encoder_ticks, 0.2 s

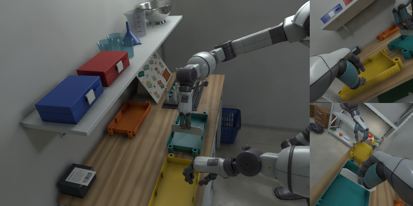R joints 87 31 -67 91 77 -59 -20, 766 29 104, 4 4 -100, 33 94 5, 0, tips 21 48 153, 34 67 155, 8 67 153. L joints 84 70 -77 104 42 -23 39, 774 357 89, 32 -11 -94, -89 32 -34, 20, tips 21 -38 153, 34 -78 155, 9 -79 155. Torso joints 452. Base. Camera 870 963 883, 4 -83 -55, -99 3 -12
3042,2401,1286,3082,2927,1381,1819,0,21,48,153,34,67,155,8,67,153,2998,2848,1174,3233,2524,1782,2494,20,21,-38,153,34,-78,155,9,-79,155,452,0,0,2048

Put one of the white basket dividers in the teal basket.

3040,2396,1287,3068,2944,1376,1804,0,23,66,146,32,60,152,8,58,149,2998,2848,1174,3233,2524,1782,2494,20,21,-38,153,34,-78,154,9,-78,155,452,0,0,2048
